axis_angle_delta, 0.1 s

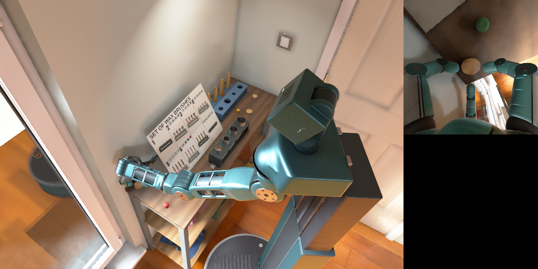R 587 -239 31, 0 0 -100, 1 100 0, 49, tips 0 -33 138, 29 17 138, -29 17 138. Base. Camera 262 455 1233, 3 -64 -77, -100 -5 1

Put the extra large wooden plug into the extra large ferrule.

position: 0.0 0.0 -2.1; rotation: -0.02 -1.00 0.08 0.5; gripper: 5.0; thumb: 0.0 0.0 0.0; index: 0.0 0.0 0.0; middle: 0.0 0.0 0.0
base: 0.0 0.0 0.0
